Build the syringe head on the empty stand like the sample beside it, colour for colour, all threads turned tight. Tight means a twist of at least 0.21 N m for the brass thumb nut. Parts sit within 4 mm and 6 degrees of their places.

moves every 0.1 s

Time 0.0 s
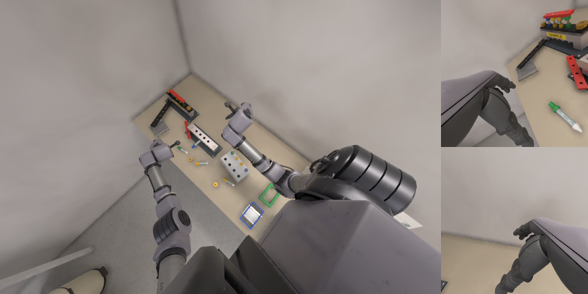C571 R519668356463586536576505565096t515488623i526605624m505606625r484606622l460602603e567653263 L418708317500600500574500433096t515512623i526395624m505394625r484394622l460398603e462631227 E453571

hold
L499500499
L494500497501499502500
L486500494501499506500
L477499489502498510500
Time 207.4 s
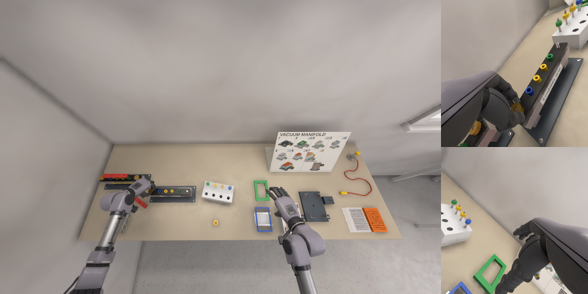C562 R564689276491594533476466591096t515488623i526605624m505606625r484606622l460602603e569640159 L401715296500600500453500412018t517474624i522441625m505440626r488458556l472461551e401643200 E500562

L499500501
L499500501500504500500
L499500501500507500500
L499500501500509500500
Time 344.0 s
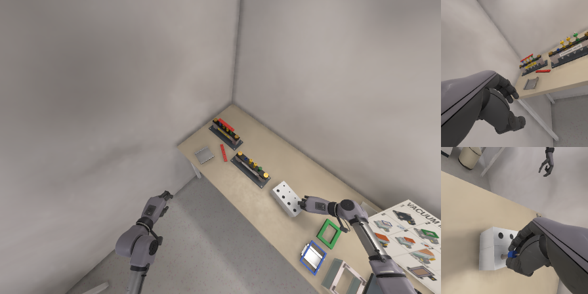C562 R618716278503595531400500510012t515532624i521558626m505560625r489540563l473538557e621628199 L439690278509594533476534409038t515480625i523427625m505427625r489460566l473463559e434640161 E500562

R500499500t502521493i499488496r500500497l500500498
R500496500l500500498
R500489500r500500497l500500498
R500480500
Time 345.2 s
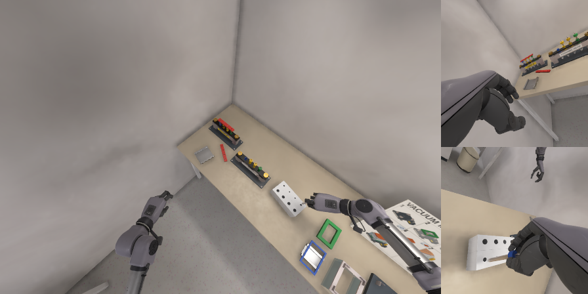C562 R618697278503595531400500510012t515532624i521558626m505560625r488542556l472540551e636607197 L439690278509594533476534409038t515480625i523427625m505427625r489460566l473463559e434640161 E500562

hold
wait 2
R501500499
hold
R501500500
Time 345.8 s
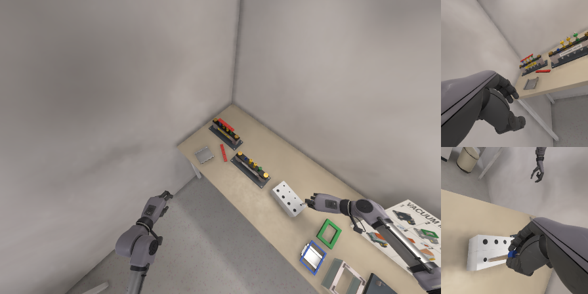C562 R619697278503595531400500510012t515532624i521558626m505560625r488543556l472541551e636607197 L439690278509594533476534409038t515480625i523427625m505427625r489460566l473463559e434640161 E500562

hold
hold
R498490503
R494479506
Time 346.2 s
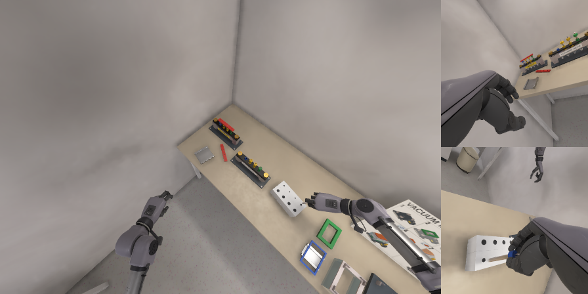C562 R618695279503595531400500510012t515532624i521558626m505560625r488543556l472541551e636606197 L439690277509594533476534409038t515480625i523427625m505427625r489460566l473463559e434640161 E500562

R489465512500499500500
R483457516
R476455522500498500500
R471459526
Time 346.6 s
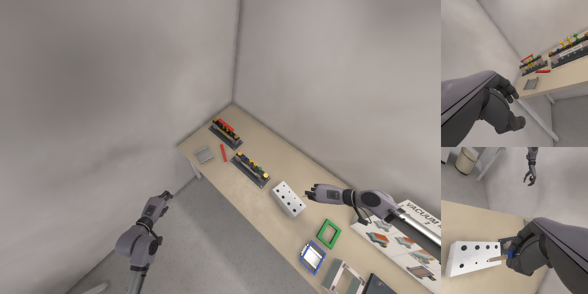C562 R610678286503595531400500508012t515532624i521558626m505560625r488543556l472541551e643588205 L439690278509594533476534409038t515480625i523427625m505427625r489460566l473463559e434640161 E500562

R466465530500497500500
R464469532500497501500
R462474535500497501500
R462479536500498500500
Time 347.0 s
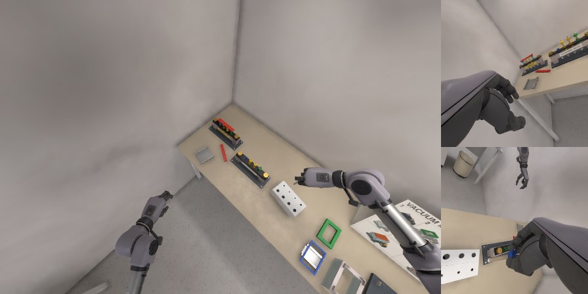C562 R595666300501595530400500504012t515532624i521558626m505560625r488543556l472541551e635609207 L439690278508594533476534409038t515480625i523427625m505427625r489460566l473463559e434640161 E500562

R460484538501498500500
R459488539501497500500
R459494538500497499500
R457498539500497499500
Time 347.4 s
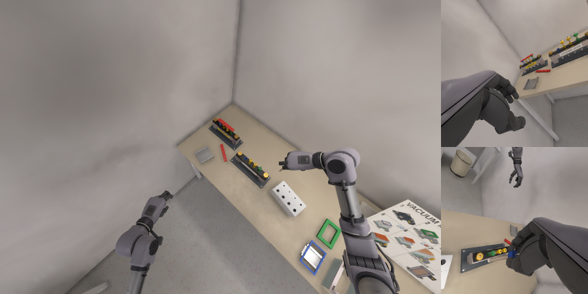C562 R578661316500595531400500500012t515532624i521558626m505560625r488543556l472541551e609637225 L439690278508594533476534409038t515480625i523427625m505427625r489460566l473463559e434640161 E500562

R457504539500497500500t504521492i499487495m500491496
R459509538500497500500
R459515537500497500500
R460520535500497499500
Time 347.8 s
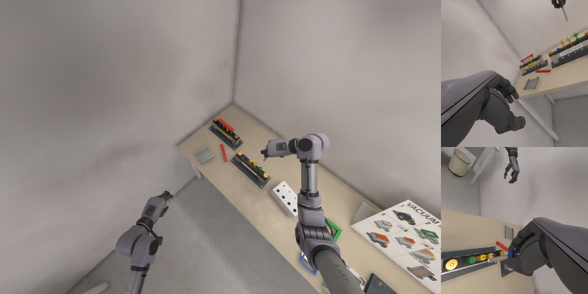C562 R561666332498595531400499496012t515532624i521558626m505560625r488543556l472541551e580644244 L439690278508594533476534409038t515480625i523427625m505427625r489460566l473463559e434640161 E500562

R463527532500497499500
R467533530
R472540526501498500500
R478544521501498500500
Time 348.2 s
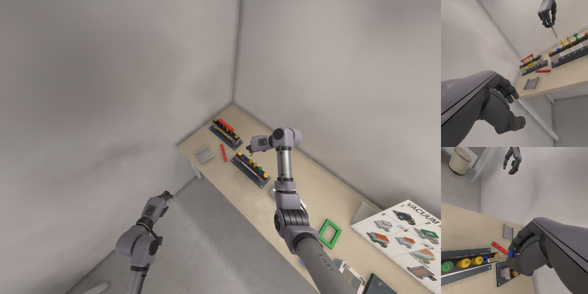C562 R547680344497595530400500492012t515532624i521558626m505560625r488543556l472541551e563640255 L439690278508594533476534409038t515480625i523427625m505427625r489460566l473463559e434640160 E500562

R486539514
R492530508
R497517504
R500506501
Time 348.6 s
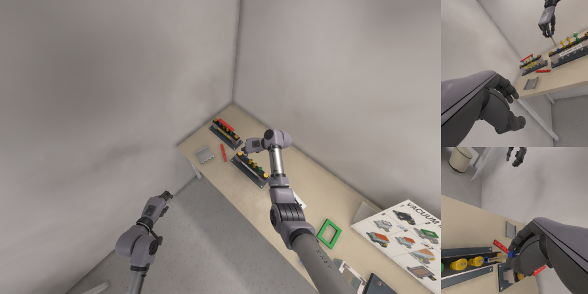C562 R544690347497595530400500491012t515532624i521558626m505560625r488543556l472541551e559637259 L439690277509594533476534409038t515480625i523427625m505427625r489460566l473463559e434640161 E500562

hold
hold
R501501500499500500500
R501502500498500500500
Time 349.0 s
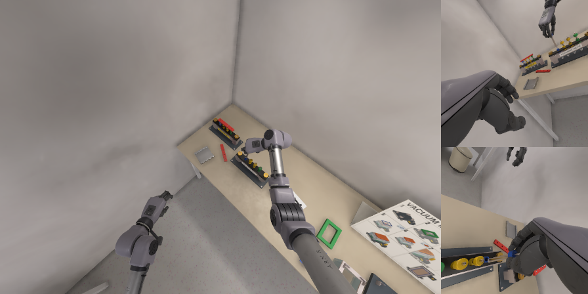C562 R544690347497595530400500491012t515532624i521558626m505560625r488543556l472541551e559637259 L439690278509594533476534409038t515480625i523427625m505427625r489460566l473463559e434640161 E500562

R501503500497500501500
R500505499497500501500
R500507500
R500510500
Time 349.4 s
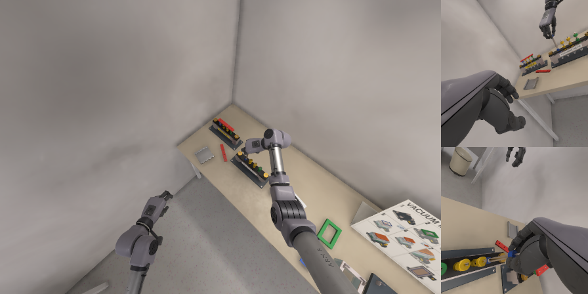C562 R544693347496596527400499491012t515532624i521558626m505560625r488543556l472541551e559636261 L439690278509594533476534409038t515480625i523427625m505427625r489460566l473463559e434640161 E500562

R500515500
R500519500
R500521500
R500523500
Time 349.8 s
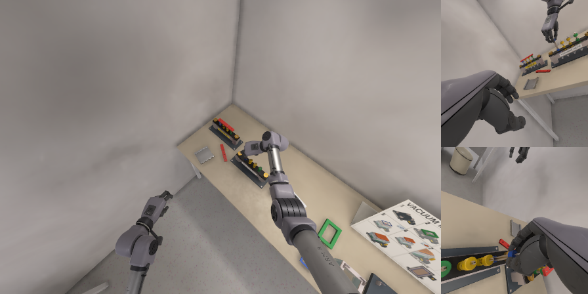C562 R544701347496596527400499491012t515532624i521558626m505560625r488543556l472541551e559635262 L439690278509594533476534409038t515480625i523427625m505427625r489460566l473463559e434640161 E500562

R500524500
R501522500
R501516500
R501510500
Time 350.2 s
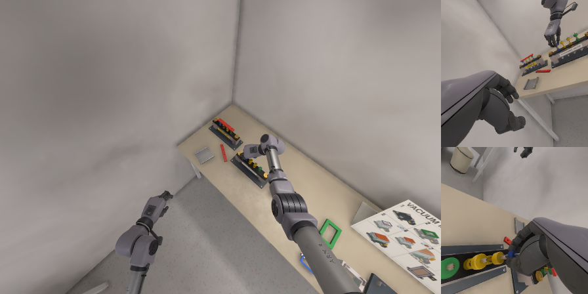C562 R544709347496596527400499491011t515533624i521558626m505560625r488543556l472541551e559632266 L439690278509594533476534409038t515480625i523427625m505427625r489460566l473463559e434640161 E500562

hold
R501502499
hold
Rt502520493
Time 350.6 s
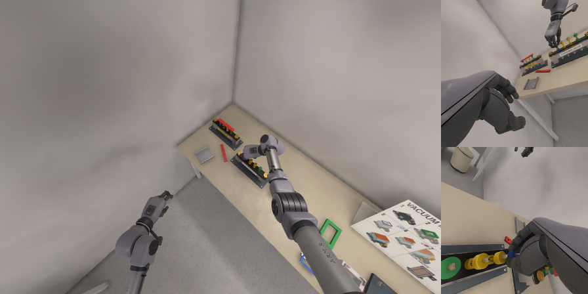C562 R544709347496596527400499491011t515533624i521558626m505560625r488543556l472541551e559631266 L439690278509594533476534409038t515480625i523427625m505427625r489460566l473463559e434640161 E500562

Rt502515495i499490496m500493497
Rt501505499i500497499m500498499
Rt501500500i500501500m500501500
Rt500499500
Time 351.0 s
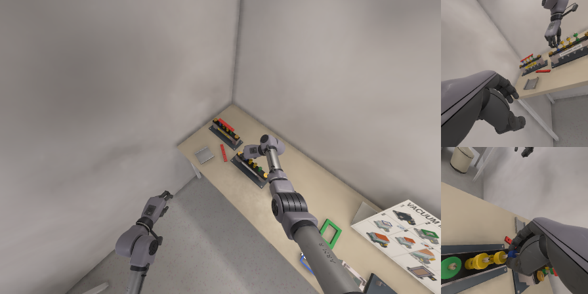C562 R544709347496596527400499491015t515531624i522560626m505562625r488543556l472541551e559631266 L439690278509594533476534409038t515480625i523427625m505427625r489460566l473463559e434640161 E500562

R500501500
Rt500499500i500500499m500500499
R500500500t500497500i500503500m500502500
Rt500493500i501509500m500507500r500499503l500499502
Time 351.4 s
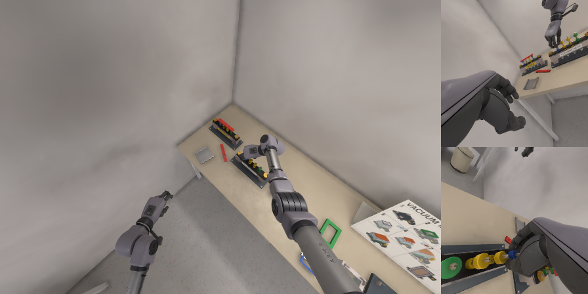C562 R544710347496596527400499491019t515529624i522562626m505564625r488543556l472540551e559631266 L439690278509594533476534409038t515480625i523427625m505427625r489460566l473463559e434640161 E500562

Ri501510500m500508500r500499505l501498505
Rt500497500i501506499m500505500r500499505l501497505
Ri500501499m500501500r500499506l500498505
Ri500499500r500499505l500499504
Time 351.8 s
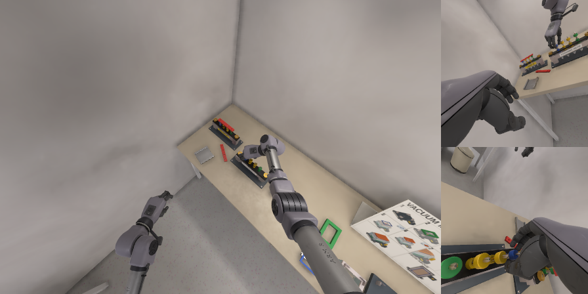C562 R544710347496596527400499491030t515525624i523569625m505570625r489541563l473537557e559631266 L439690278509594533476534409038t515480625i523427625m505427625r489460566l473463559e434640161 E500562

Rr500499504l500500503
hold
hold
hold
R500495500
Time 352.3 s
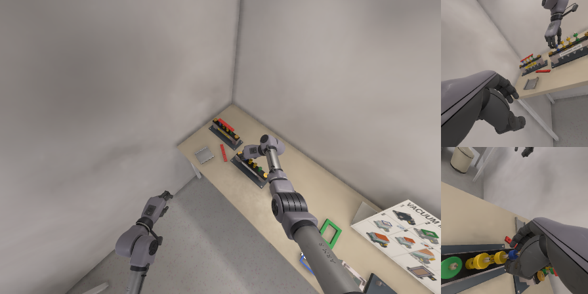C562 R544709347496596527400499491029t515525624i522569625m505569625r489540566l473537559e559631266 L439690278509594533476534409038t515480625i523427625m505427625r489460566l473463559e434640161 E500562

R500489499
R502479495500503501500
R504470489500507502500
R508466478499512504500
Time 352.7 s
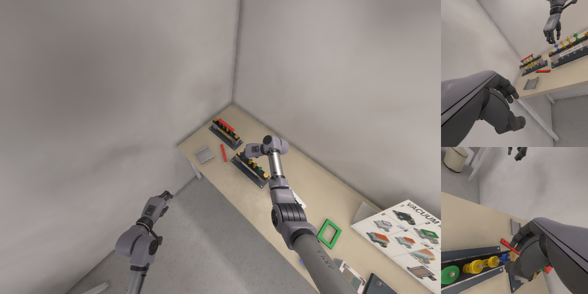C562 R545699344496596527400497498029t515525624i522569625m505569625r489540566l473537559e560638259 L439690278509594533476534409038t515480625i523427625m505427625r489460566l473463559e434640161 E500562

R510467470499516506500
R512472466499518507500
R511477466500518507500
R512481467500518507500
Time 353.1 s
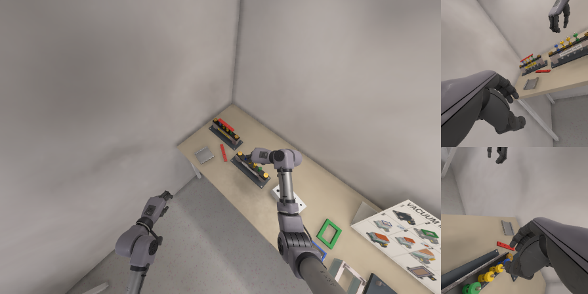C562 R549688330495596528403488523029t515525624i522569625m505569625r489540566l473537559e565649238 L439690278509594533476534409038t515480625i523427625m505427625r489460566l473463559e434640161 E500562

R512484466499519507500
R512487466499519507500
R511490466499519507500
R511492465500519507500
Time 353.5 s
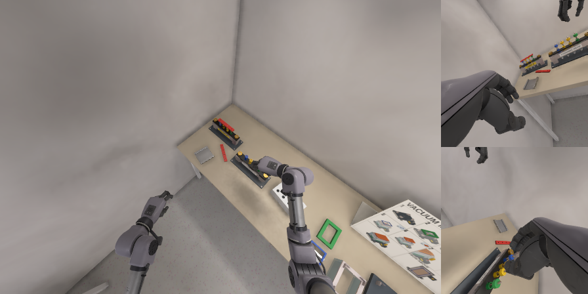C562 R554683316493596528415480548029t515525624i522569625m505569625r489540566l473537559e572653217 L439690278509594533476534409038t515480625i523427625m505427625r489460566l473463559e434640161 E500562

R511494466500519507500
R512496465500519507500
R512498466499519507500
R511500467499518506500
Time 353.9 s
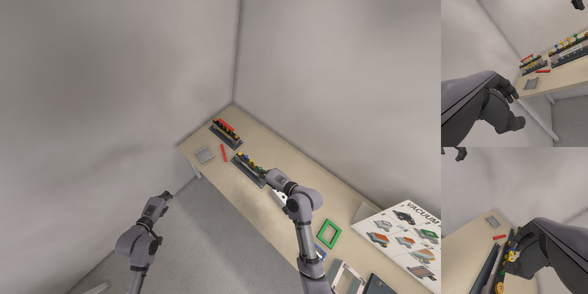C562 R559681302492595530433472569029t515525624i522569625m505569625r489540566l473537559e578652195 L439690277509594533476534409038t515480625i523427625m505427625r489460566l473463559e434640161 E500562

R511503467500518506500
R511506466500519507500
R511509466500518507500
R511514467500518506500
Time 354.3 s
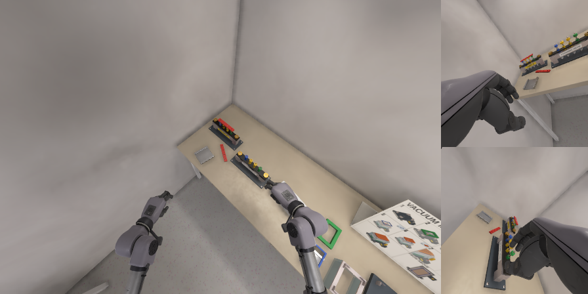C562 R564684288491594532457467584029t515525624i522569625m505569625r489540566l473537559e578646175 L439690278509594533476534409038t515480625i523427625m505427625r489460566l473463559e434640161 E500562

R510518468499518505500
R508518475499514504500
R505514483500509503500
R503509491500505502500
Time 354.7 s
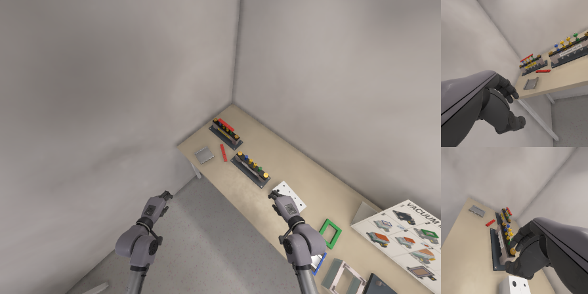C562 R567690278491594533475466590029t515525624i522569625m505569625r489540566l473537559e574641162 L439690278509594533476534409038t515480625i523427625m505427625r489460566l473463559e434640161 E500562

hold
hold
hold
hold
B502499494
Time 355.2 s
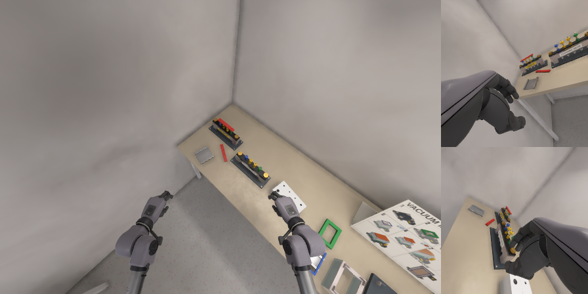C562 R567691278491594533476466591029t515525624i522569625m505569625r489540566l473537559e573640161 L439690278509594533476534409038t515480625i523427625m505427625r489460566l473463559e434640161 E500562

B504497484
B507494471
B510492460
B513489450
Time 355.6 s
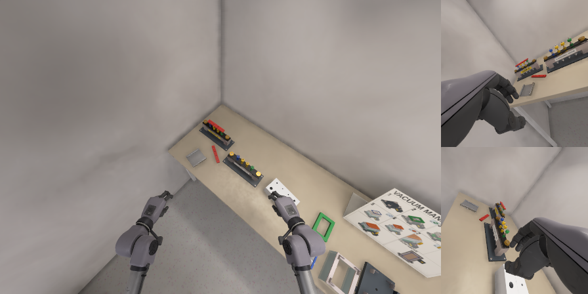C561 R567687278491594533477466591029t515525624i522569625m505569625r489540566l473537559e572637162 L440687280509594533475534410038t515480625i523427625m505427625r489460566l473463559e433637161 E500562

B515487440
B517485431
B519484425
B519483423
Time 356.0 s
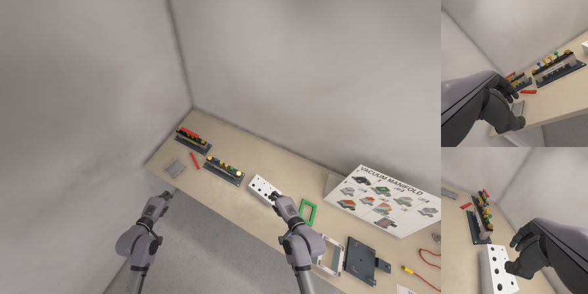C562 R570691275492594533478466591029t515525624i522569625m505569625r489540566l473537559e573640159 L442690278509594533473534410038t515480625i523427625m505427625r489460566l473463559e434640158 E500562

B519482421
B520482418
B520482418
B519483423
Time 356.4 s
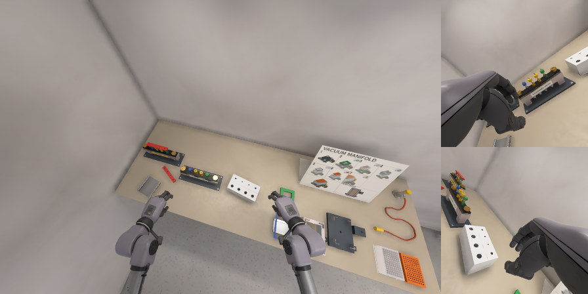C562 R568685273492594533478466591029t515525624i522569625m505569625r489540566l473537559e570635157 L440685277509594533473534410038t515480625i523427625m505427625r489460566l473463559e431635157 E500562

B518484426
B516486434
B514488442
B512490452
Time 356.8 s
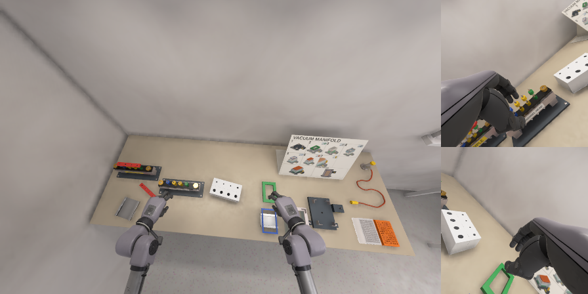C562 R566687277491594533477466591029t515525624i522569625m505569625r489540566l473537559e571637160 L439687278509594533475534410038t515480625i523427625m505427625r489460566l473463559e432637159 E500562

R500500500 B510492462
B507494472
B504496484
hold
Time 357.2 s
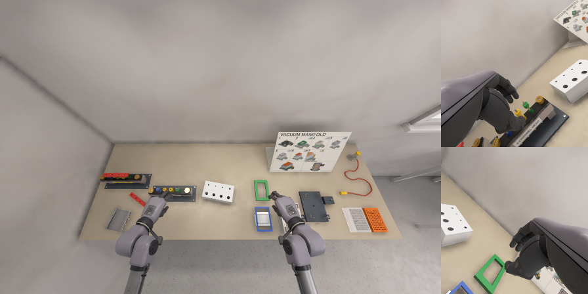C562 R564690276491594533476466591029t515525624i522569625m505569625r489540566l473537559e569640159 L436689277509594533475534409038t515480625i523427625m505427625r489460566l473463559e430640160 E500562

hold
hold
hold
hold
L488504502498502501500t500499500i500501500
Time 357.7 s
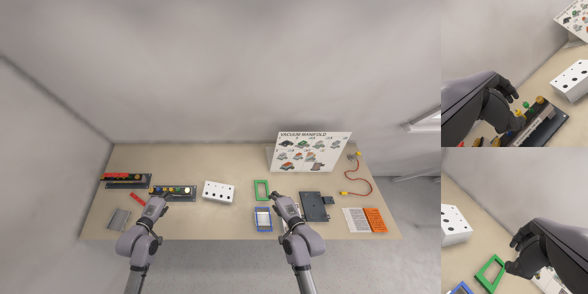C562 R564690276491594533476466591029t515525624i522569625m505569625r489540566l473537559e569640159 L436689277509594533475534409038t515480625i523427625m505427625r489460566l473463559e430639160 E500562

L475509505496503502500
L460514508495505503500
L453519509493507503500
L447522510492507503500
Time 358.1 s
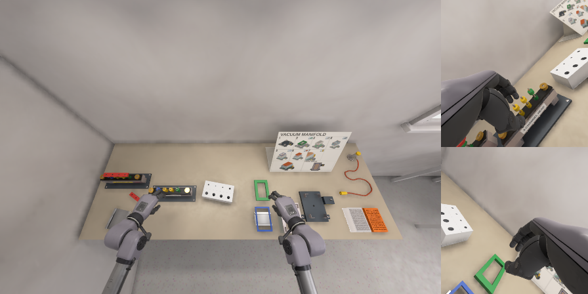C562 R564690276491594533476466591029t515525624i522569625m505569625r489540566l473537559e569640159 L422695279508596525468527409036t515479625i523428625m505427625r489460566l473463559e407636167 E500562

L447523510492507503500
L450525509493507503500
L450527509493507504500
L452528509493506504500
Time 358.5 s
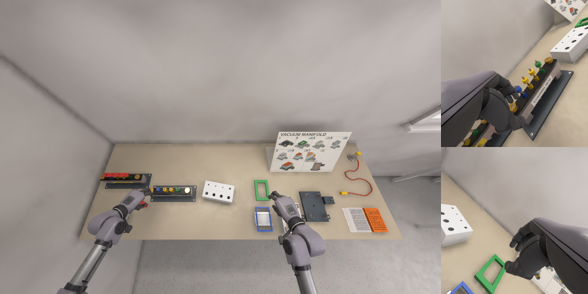C562 R564690276491594533476466591029t515525624i522569625m505569625r489540566l473537559e569640159 L400706283506599514458515411036t515479625i523428625m505427625r489460566l473463559e389629181 E500562

L452530509492506504500
L453532509492506503500
L456531509493506503500
L463527507495506503500
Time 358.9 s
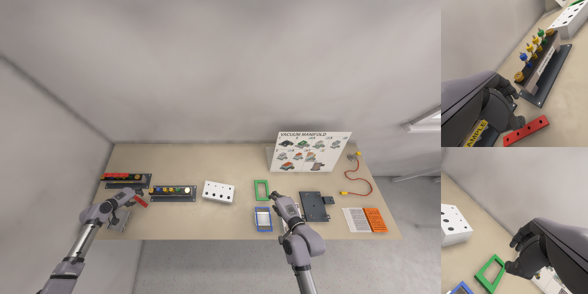C562 R564690276491594533476466591029t515525624i522569625m505569625r489540566l473537559e569640159 L380719286502600504449504414036t515479625i523428625m505427625r489460566l473463559e387632198 E500562

L473520505496504502500
L485511502
L495504500
hold
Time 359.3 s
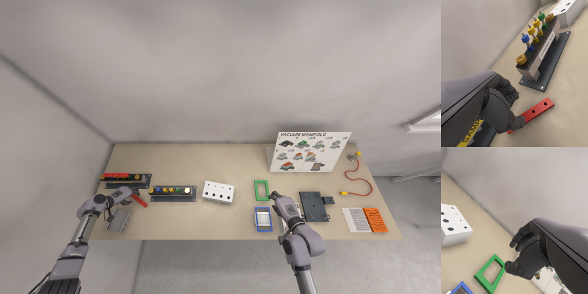C562 R564690276491594533476466591029t515525624i522569625m505569625r489540566l473537559e569640159 L373724288501600500446501416036t515479625i523428625m505427625r489460566l473463559e388634207 E500562

hold
L500505501
L500511501t500498500i500501500m500501500
L500519501t500496499
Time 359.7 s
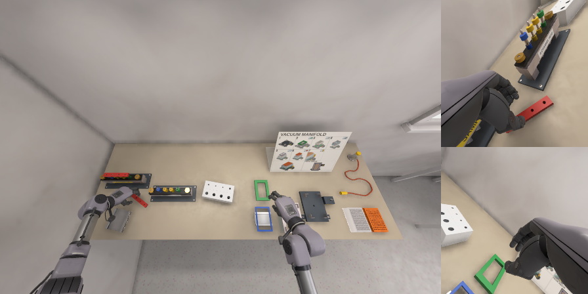C562 R564690276491594533476466591029t515525624i522569625m505569625r489540566l473537559e569640159 L373726288500600500446500416036t515478625i523428625m505428625r489460566l473463559e390635208 E500562

L499524500t501491498i500503499m500504499r500500498l500499499
L500524500t500499500i500500501m500501500r500500501l500499500
L500520500500501501500t500503501i500500501r500500501l500500501
L500514500r500500501
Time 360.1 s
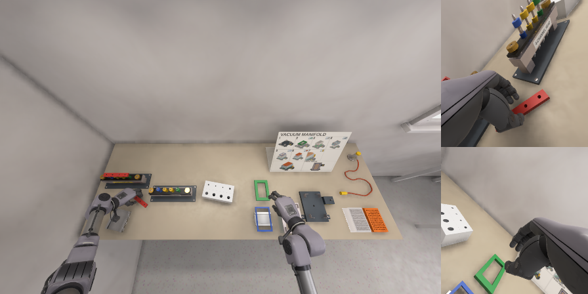C562 R564690276491594533476466591029t515525624i522569625m505569625r489540566l473537559e569640159 L373736288500600500446500416031t515475624i523429626m505430625r489460566l473462559e394638217 E500562

L500508500
hold
hold
Lt500497499i500504499m500501500
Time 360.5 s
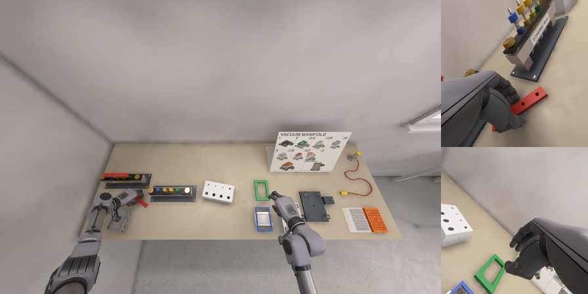C562 R564690276491594533476466591029t515525624i522569625m505569625r489540566l473537559e569640159 L373738288500600500446500416033t515477625i523429626m505429625r489460566l473463560e395638220 E500562

Lt500494499i499507499m500504500
Lt500495500
Li500504500m500505500
Lt500497500i500504500m500505500
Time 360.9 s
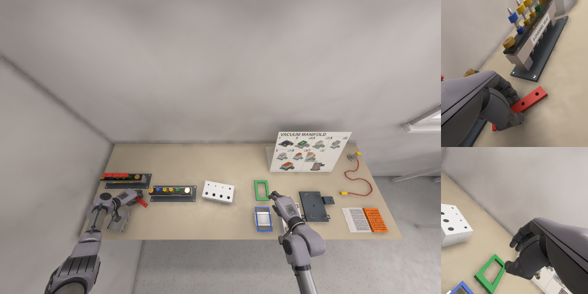C562 R564690276491594533476466591029t515525624i522569625m505569625r489540566l473537559e569640159 L373738288500600500446500416022t515472624i522436625m505434625r489460566l473463560e395638220 E500562

Lt500496500i500504500
Lt500501500i500499500m500505500
Lt500501500i500499500m500505500
Lt500496499i500502499m500501499
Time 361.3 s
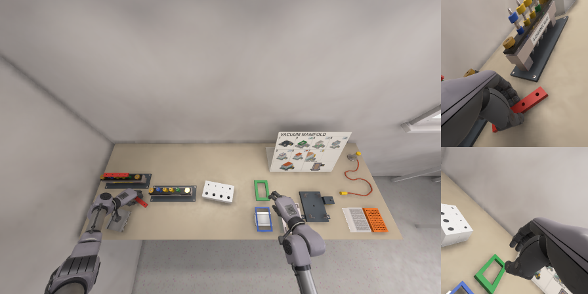C562 R564690276491594533476466591029t515525624i522569625m505569625r489540566l473537559e569640159 L373738288500600500446500416021t515473625i522436625m505439626r489460566l473463560e395638219 E500562

Lt501488498i500506499m500501499r500500498l500500498
Lt501483496i499508498m500503498r500500497
Lm500506497r500500497l500500497
Li499509498m500507497r500500497
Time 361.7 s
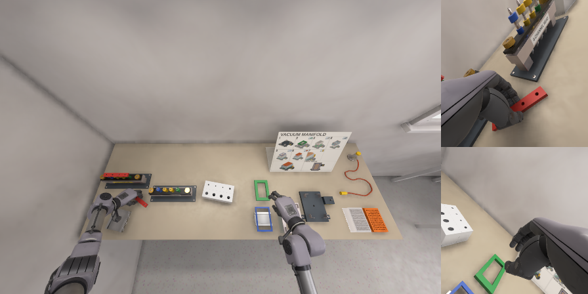C562 R564690276491594533476466591029t515525624i522569625m505569625r489540566l473537559e569640159 L373738288500600500446500416017t515470624i522437625m505437625r489460563l473463557e395638219 E500562

L500498500r500500497l500500498
L500495500r500500497l500500498
L499489500t502485496r500500497l500500498
L499484500
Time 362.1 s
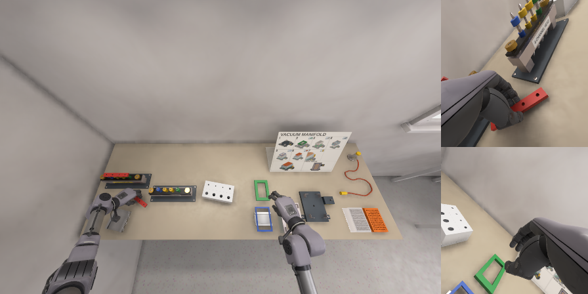C562 R564690276491594533476466591029t515525624i522569625m505569625r489540566l473537559e569640159 L373734288500600500446500416017t515470625i522438626m505438625r489460559l473463555e394638217 E500562

L499479500r500499497l500499498
L500479500
L501486500
Lr500499499l500499498
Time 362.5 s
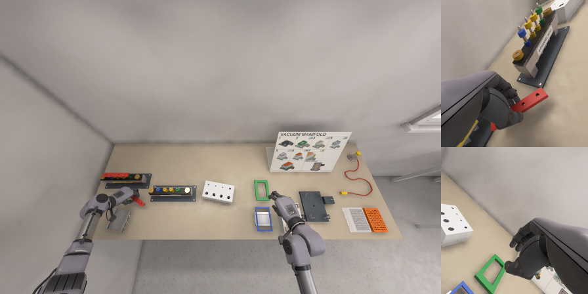C562 R564690276491594533476466591029t515525624i522569625m505569625r489540566l473537559e569640159 L373728288499600500446500416017t515470625i522438626m505438625r488459557l473462553e391636209 E500562

hold
hold
L504493500502499501500r500499499l500499499
L509485500505497503500
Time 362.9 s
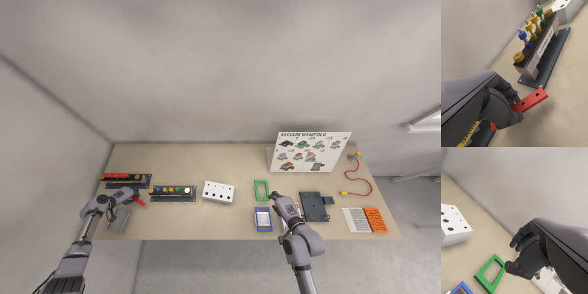C562 R564690276491594533476466591029t515525624i522569625m505569625r489540566l473537559e569640159 L374726288498600502447501415017t515470625i522438626m505438625r488458556l472460551e390635208 E500562

L515475500509495507500
L522468501512493508500
L529464502515492508500
L532465503515492506500
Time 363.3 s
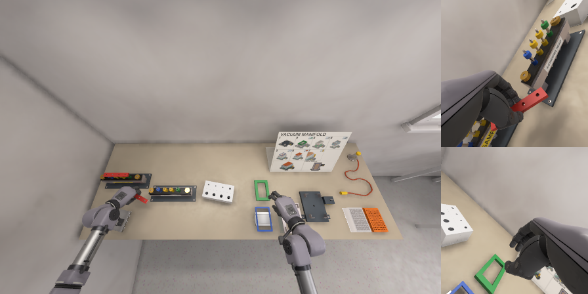C562 R564690276491594533476466591029t515525624i522569625m505569625r489540566l473537559e569640159 L383712289487597518455510411017t515470625i522438626m505438625r488457555l472460551e389633190 E500562

L538465505514490503500
L542466507512489499500
L546470508508487495500
L547473509505486492500
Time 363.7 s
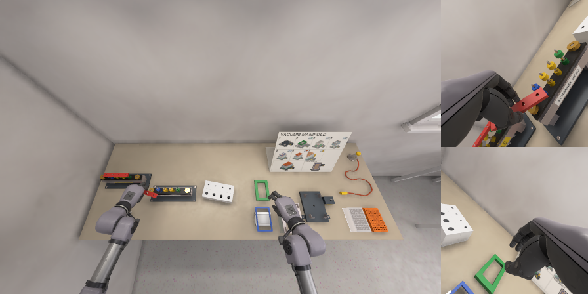C562 R564690276491594533476466591029t515525624i522569625m505569625r489540566l473537559e569640159 L400699292485595529471524407017t515470625i522438626m505438625r488457555l472460551e401637178 E500562

L547479510500486490500
L542488509496488490500
L535495509491490490500
L530500508487492490500
